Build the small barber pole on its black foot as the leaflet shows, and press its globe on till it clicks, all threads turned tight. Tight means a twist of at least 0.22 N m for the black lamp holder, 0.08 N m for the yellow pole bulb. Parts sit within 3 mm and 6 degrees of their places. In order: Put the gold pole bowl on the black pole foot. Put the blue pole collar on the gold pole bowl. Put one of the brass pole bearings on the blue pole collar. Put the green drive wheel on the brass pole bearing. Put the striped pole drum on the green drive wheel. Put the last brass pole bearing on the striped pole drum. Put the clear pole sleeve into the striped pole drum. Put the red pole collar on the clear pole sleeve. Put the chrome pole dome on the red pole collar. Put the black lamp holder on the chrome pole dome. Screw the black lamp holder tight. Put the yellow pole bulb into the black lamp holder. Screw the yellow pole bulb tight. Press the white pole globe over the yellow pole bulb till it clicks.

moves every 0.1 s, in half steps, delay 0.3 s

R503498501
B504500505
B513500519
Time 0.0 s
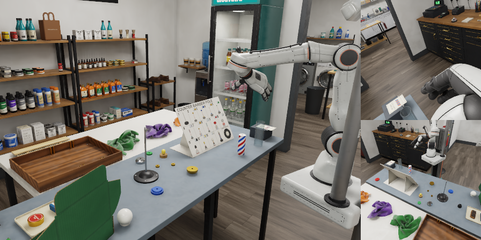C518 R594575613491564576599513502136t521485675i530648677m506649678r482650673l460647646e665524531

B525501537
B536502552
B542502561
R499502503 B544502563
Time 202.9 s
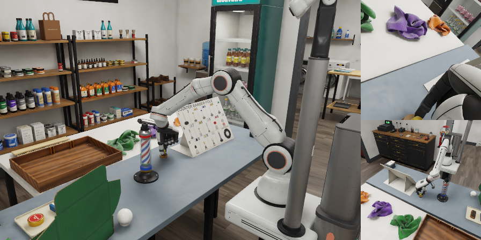C518 R481666618498600500529501596008t521546677i522587679m509562606r486557594l470556585e549550531

Rm500500495r500500496l501501496
Rt501511497m500500495r500500496l501501496
R502494499r500501496
R502480499m500500496r500501496l500501497
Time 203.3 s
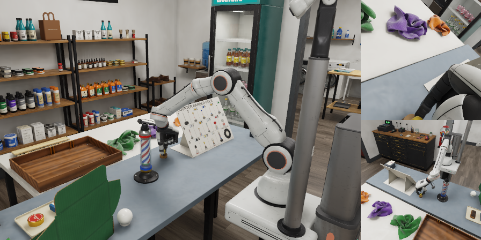C518 R481666618498600500529501596006t522546676i522585678m509561600r486557589l470556581e549550531

R501464497500498500500m500500496r500501496l500501497
R500446494500490500500i502490497m500500496r500501496l500501497
R497434486500482500500m500500496r500501496l500501497
R494422477500474500500
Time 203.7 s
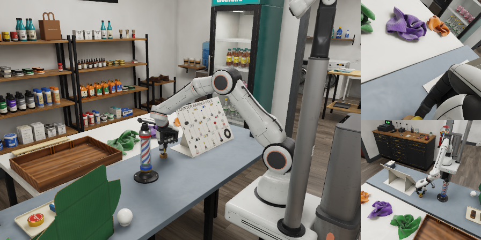C518 R481662618498600500529501596006t522547676i522586678m510562595r486558584l470558576e550548530

R489416470500466500500m500501497r499502498l500501498
R490418467498464501500
R490424467498464501500m500502498r499502499
R490426465500462500500
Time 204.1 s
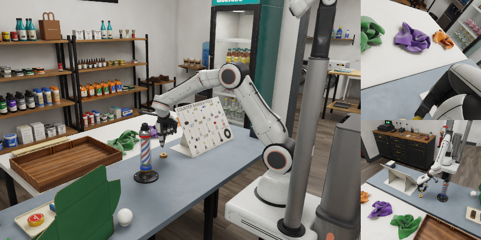C518 R479644613499600500507500600006t522547676i523586678m510562590r486559580l469559572e558540524

R488426460500462500500
R487428458498464501500
R488430453498464501500
R486432450498462501500
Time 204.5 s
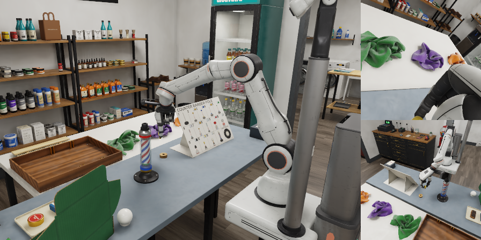C518 R477631606499600500482500598007t522547676i523586678m510564589r485560579l469559572e567533516

R487434445498462501500
R486440443498464501500
R485440441496464501500
R484442442496464501500
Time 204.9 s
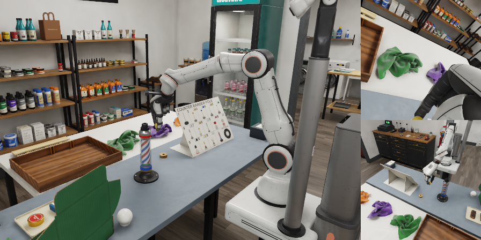C518 R474616595500600500456500590007t522547676i523586678m510564589r485561579l469559572e576528510

R484444442499462503500
R485448440498462501500
R485454440496464501500
R483464440496464501500
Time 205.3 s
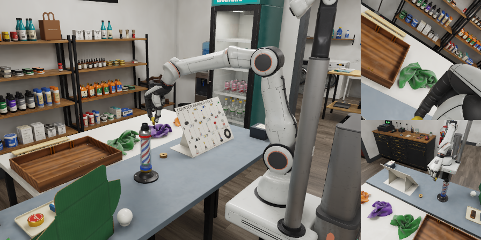C518 R470604582500600500432500574007t522547676i523586678m510564589r485561579l469559572e582526505

R484472442496466501500
R487482452496472501500
R492490467498480501500
R496496482
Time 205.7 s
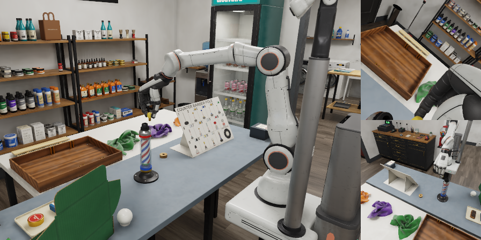C518 R466595568500600500414500551007t522547676i523586678m510564589r485561579l469559572e585525502

hold
hold
R504500501498500501500
hold
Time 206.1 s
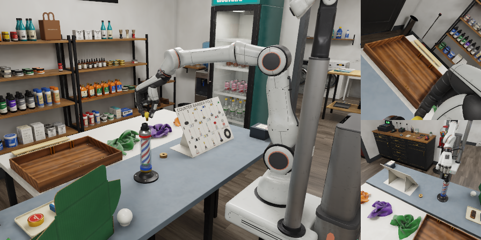C518 R465595565500600499411500545007t522547676i523586678m510564589r485561579l469559572e585525502

hold
R497500492
R493500486
R491500482
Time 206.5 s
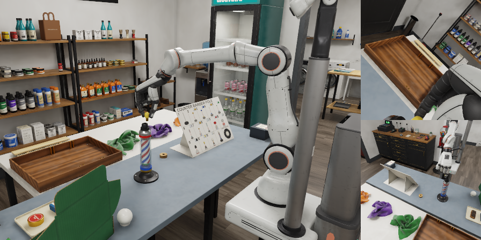C518 R465595565500600499411501545007t522547676i523586678m510564589r485561579l469559572e585525502

R494500483
R499502490
R501504496
R502506499
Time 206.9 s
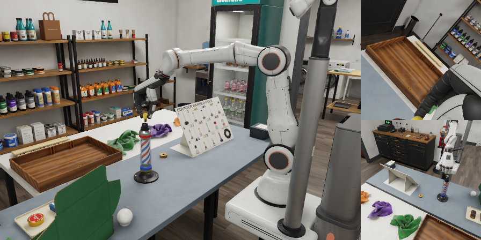C518 R463595562500600499411501545007t522547676i523586678m510564589r485561579l469559572e585525501

R504508499
R504508501
R503506501
R503508501
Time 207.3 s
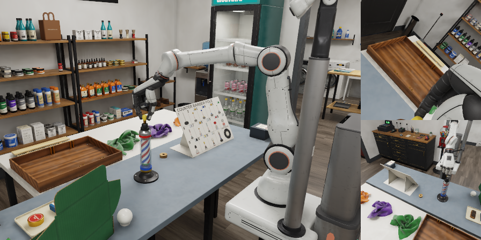C518 R463597561500600498411501545007t522547676i523586678m510564589r485561579l469559572e585525501

R504508499
R504504499
hold
hold
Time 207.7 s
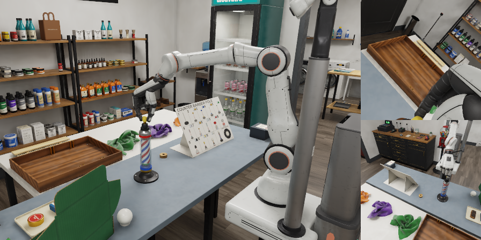C518 R463599561500600498411501545007t522547676i523586678m510564589r485561579l469559572e585525501

R504500501500518500500
R504502501500538500500
R506502498499552498500
R506502498499556498500
R504502499501560497500
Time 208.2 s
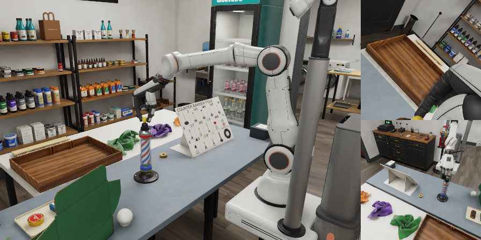C518 R463599561499600498418500557007t522547676i523586678m510564589r485561579l469559572e585525500

R504502499501572497500
R504502499501580497500
R504502499501588497500
R504502499501590497500
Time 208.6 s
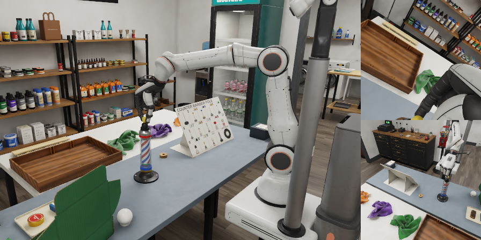C518 R463599561499600498452501588006t522547676i523586678m510564589r485561579l469559572e581526500

R504500499501588497500
R504500499501588496500
R504502499499580496500
R504500499499574496500
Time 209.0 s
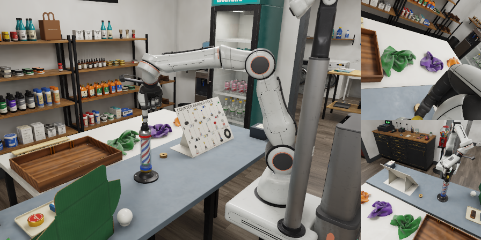C518 R463599561497600500515501599007t522547676i523586678m510564589r485561579l469559572e565531502

R504500499499566496500
R502500499499558498500
R504500499499546498500
R504502501499522498500
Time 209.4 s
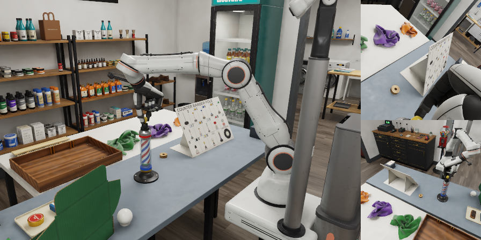C518 R463599560498600501565501576007t522546676i523585678m510564589r485561579l469559572e547541506

hold
R504500501
hold
hold
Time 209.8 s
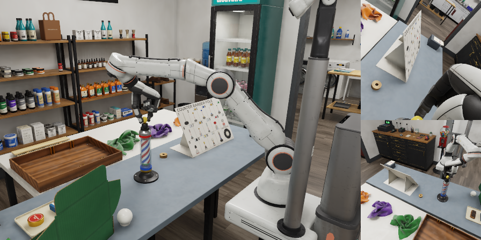C518 R463599560498600501579500561007t522547676i523585677m510564589r485561579l469559572e540548509

Rt501507498i501493498
R504500501500498500500t500502500i500498500
Rt500499500i500501500
R504500501500496500500t500499500i500502500
R504500501500480500500t500499500i500502500
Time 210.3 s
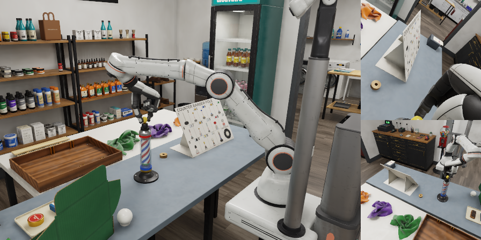C518 R463599560499600501579500562007t522546676i523585678m510564589r485561579l469559572e540548509

R504498501500462500500t500498500i499503500
R504494501498446501500t500497500
R503494501499432503500i500502500
R502496499501424504500i500502500m500498506r500500504l501498504
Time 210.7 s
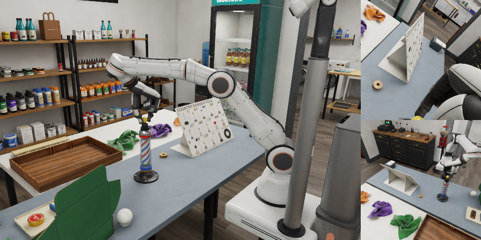C518 R463600560499600501572500570011t521544676i523588678m510564589r485561579l469559572e545544507

R502496499501420504500t500499500i499502500m500499506r500498505l500498504
R502494499501416504500i499502500m499499511r501497509l500497508
R503494501499412504500m499500507r501498507l500499505
R504494501499410504500m499501506r500500505l501500504
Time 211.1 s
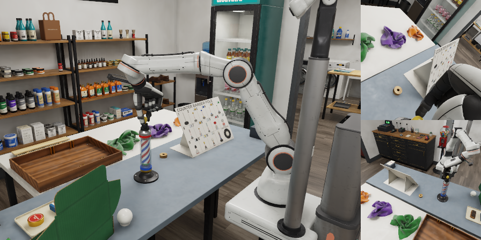C518 R463600560500600499528501596014t521541676i522591678m510563592r486560582l469558574e562532502

R504494499499416504500t500499500m500500503r499500503l501500502
R502494499499422504500m500500503r499500503l501500502
R503494501499430504500m500500503l500500502
R503494503500438506500m500500503r500500502l501500502
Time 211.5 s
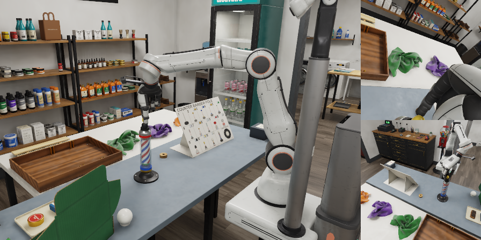C518 R463600560501600498457502590016t521541676i522593678m509562601r486558591l469556581e578526500

R503494501499444504500
R503494501499446504500l501499501
R501496502499446503500
R501496504499446503500
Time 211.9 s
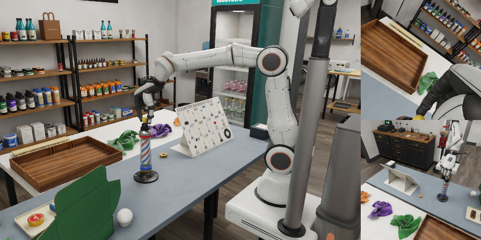C518 R463600560501600498423502564016t521540676i522593678m509562605r486558593l470556584e584525500

R501496502499446503500
R503494501499444503500
R502496499499440503500
R501496502497438503500
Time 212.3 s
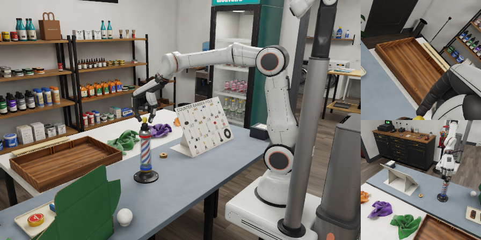C518 R462599560501600499404502529016t521540676i522593678m509562605r486557594l470555584e582526504

R501498502496434501500
R502498499498428501500
R502496499498420501500
R502496499497416499500
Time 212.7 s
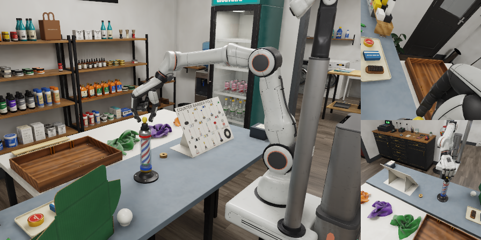C518 R462599560501600500401501484016t521540676i522593678m509562605r486557594l470555584e575529511

R502498499497418499500
R502498499497422499500
R502498499497428497500t500499500i500501500
R501498497497436497500t500504500i500495500
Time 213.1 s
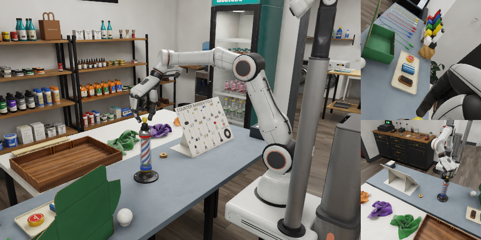C518 R462599560501600501427501432016t521540676i522593678m509562605r486557594l470555584e562538523

R501500497499446496500t500510500i500490500
R504500499499464496500t500502500i500497499r500500499
Rt501506499i501494498m500500497r500500497l500501497
R504500499499508496500t501510497i502490497m500499495r500500496l501500496
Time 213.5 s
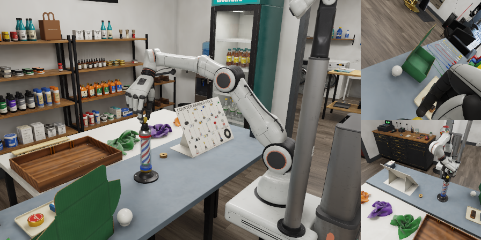C518 R462598561500600501470501405013t521542676i522591678m509562605r486557594l470555584e547552532

R504498499499530498500t501512497i501488497m500500495r500500496l501501496
R504498499500550500500i501489497m500500495r500500496l501501496
R504498501501562502500t502512497m500500496r500500496
R504498501501570502500t503512497m500500496r500501496l500501497
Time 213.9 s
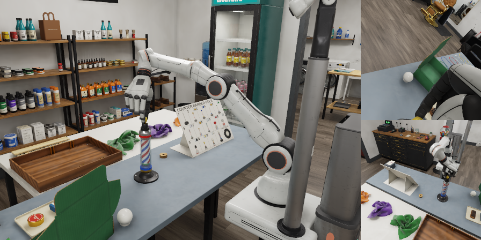C518 R462599560502600500474501403006t521546676i522586677m509562601r486557590l470556581e547552532

R504498501501578502500m500500496r500501496l500501497
R504498501501582504500m500500496r500501496l500501497
R504498501501582504500m500500496r500501496l500501497
R504498501503580503500m500500496
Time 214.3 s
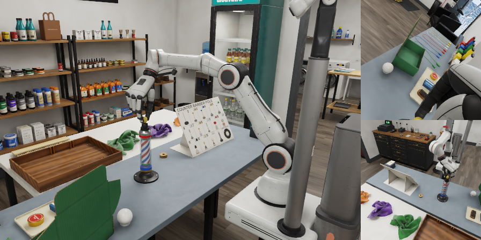C518 R462599560503600499434502425006t520547676i522585677m509562596r486558585l470557577e561538524

R504498499503574503500m500501497r499502498l500501498
R504498499503570503500
R504498499503564503500
R504498499503560503500t503511497m500501499r500501499
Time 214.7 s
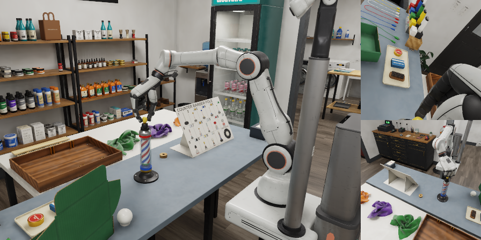C518 R462599561502600497402502482006t520547676i522586677m510563590r486559581l469559573e575529511

R504498499503558501500
R504500499503554501500
R504500499503552501500
R504498499502554499500
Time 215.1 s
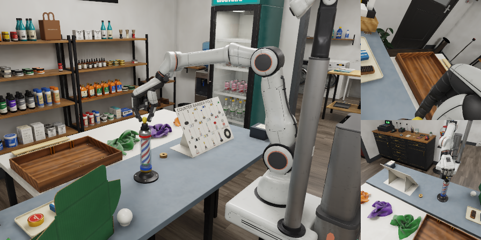C518 R462599561500600497404501528007t521547676i522586677m510564589r486561580l469559572e583526504

R504500499501556497500
R504500499504554499500
R504500499504558499500
R504500499501568497500
